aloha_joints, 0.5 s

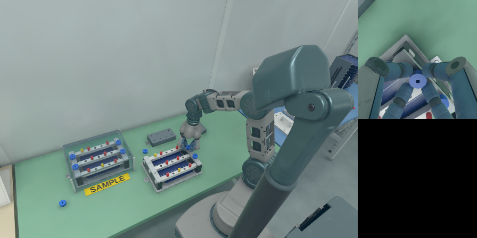R joints 71 -86 15 114 0 51 -169, 449 -67 92, 0 0 -100, -100 -7 0, 26, tips 0 -23 158, 23 0 157, 0 23 158, -23 0 157. Torso joints 549. Base. Camera -150 453 921, 62 -45 -64, -52 -85 10
[1.235, -1.495, 0.256, 1.994, -0.003, 0.894, -2.948, 0.16, 0.000, -0.023, 0.158, 0.023, 0.000, 0.157, 0.000, 0.023, 0.158, -0.023, 0.000, 0.157, 0.549, 0.000, 0.000, 0.000]

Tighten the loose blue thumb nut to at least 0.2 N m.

[1.234, -1.495, 0.256, 1.993, -0.003, 0.893, -2.947, 0.03, 0.000, -0.003, 0.147, -0.009, 0.000, 0.140, 0.000, -0.009, 0.140, 0.006, 0.000, 0.141, 0.549, 0.000, 0.000, 0.000]
